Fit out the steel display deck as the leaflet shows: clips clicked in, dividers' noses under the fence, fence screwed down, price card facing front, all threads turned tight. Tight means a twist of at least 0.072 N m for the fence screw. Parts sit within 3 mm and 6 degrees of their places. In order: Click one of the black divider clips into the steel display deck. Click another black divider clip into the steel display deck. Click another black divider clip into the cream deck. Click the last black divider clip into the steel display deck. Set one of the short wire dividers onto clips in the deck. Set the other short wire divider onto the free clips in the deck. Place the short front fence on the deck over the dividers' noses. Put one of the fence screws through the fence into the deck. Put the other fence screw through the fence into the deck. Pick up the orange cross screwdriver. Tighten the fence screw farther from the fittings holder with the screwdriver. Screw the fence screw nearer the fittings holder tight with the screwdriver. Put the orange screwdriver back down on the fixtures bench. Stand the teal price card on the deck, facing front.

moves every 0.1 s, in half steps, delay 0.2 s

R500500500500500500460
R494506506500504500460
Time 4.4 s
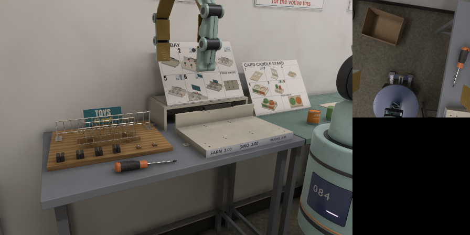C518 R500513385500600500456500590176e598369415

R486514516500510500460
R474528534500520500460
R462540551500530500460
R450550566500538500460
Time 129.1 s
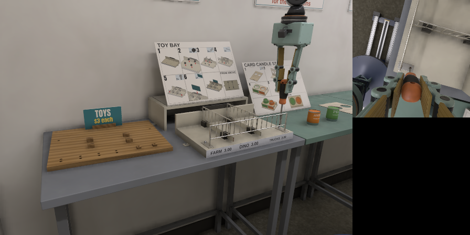C518 R606548508500600500458500591031e674370482

R500504500501584497500
R499504503498584497500
R501504502499584498500
R506504498501584502500
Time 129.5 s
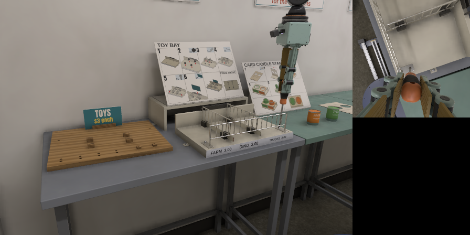C518 R606548508500600500518500598031e674370482

R504504499500586500500
R502504499499586498500
R502504499499584498500
R505504497500584500500
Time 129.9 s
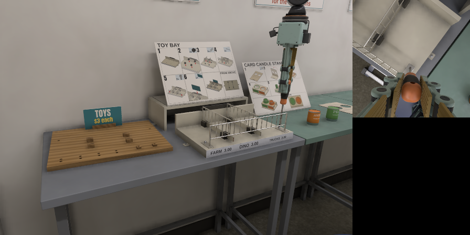C518 R607548508499600500565500576031e676370481

R502504499499584498500
R501504497499584498500
R501504497499586498500
R502504496500586500500
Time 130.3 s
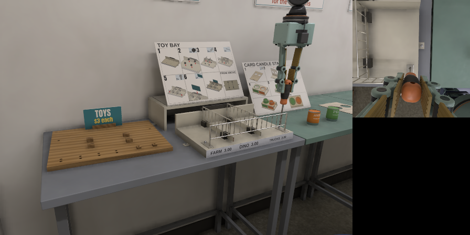C518 R608548508499600500597501525031e676370481

R502504496498584501500
R498504497499584498500
R498504497499584498500
R501504497498584501500
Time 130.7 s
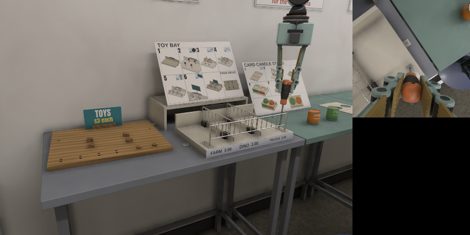C518 R608548507500600500590500457031e676370481

R501504497498584501500
R497504495500584500500
R495504496499584498500
R499504498498584501500
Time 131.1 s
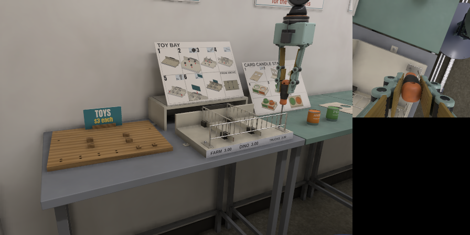C518 R608548507499600500550501413031e676370481

R498504497499584503500
R496504498498568501500
hold
R499504503497508502500
